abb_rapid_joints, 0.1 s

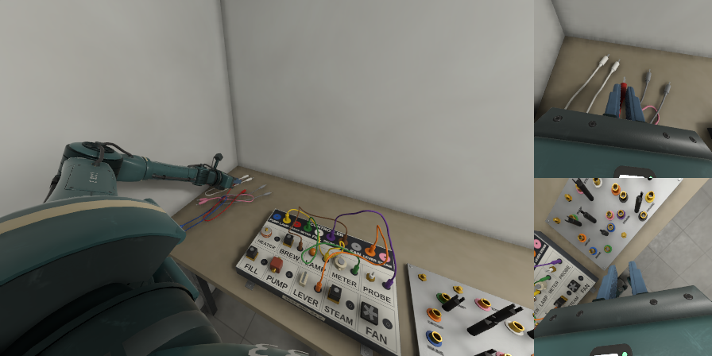R joints 115 61 -112 139 -97 84 -79, 349 -228 187, 24 -10 -97, -40 -92 -1, 22. L joints 84 82 -120 77 10 5 -94, 521 594 64, 82 2 -57, 4 -100 2, 11. Torso joints 441. Base. Head 40 34. Camera 97 57 537, 63 53 -56, 64 -76 0
T_ROB_R: MoveAbsJ [114.8,60.7,-111.6,139.0,-96.9,83.6,-79.1], vmax, fine, tool0;
T_ROB_R: g_MoveTo 21.7;
T_ROB_L: MoveAbsJ [84.1,82.4,-119.9,76.6,10.4,5.5,-94.5], vmax, fine, tool0;
T_ROB_L: g_MoveTo 10.7;
Set_torso [441.3];
Set_base [0.0,0.0,0.0];
Set_head [40.1,34.4];

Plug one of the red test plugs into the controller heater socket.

T_ROB_L: MoveAbsJ [88.6,81.4,-120.0,75.4,7.2,11.3,-92.5], vmax, fine, tool0;
T_ROB_L: g_MoveTo 0.0;
Set_base [0.0,0.1,0.0];
